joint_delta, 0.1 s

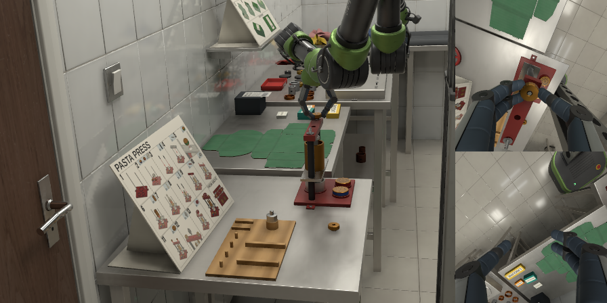R joints 88 9 117 -20 -91 -153, 62 -679 1110, 0 0 -100, 51 86 0, 64, tips 0 -41 145, 12 40 147, -12 40 147. L joints -60 26 74 40 -107 86, 283 -271 1006, 0 1 -100, -96 -27 0, 18, tips 0 17 144, 12 -18 146, -12 -17 146. Torso joints 787. Base. Camera 38 1556 1522, 26 -91 -32, -96 -26 -7

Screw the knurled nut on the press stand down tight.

R500500501500500500501t500500500i500501500m500501500 L500510486499478467485t500461474i500533483m500532483 B500500500
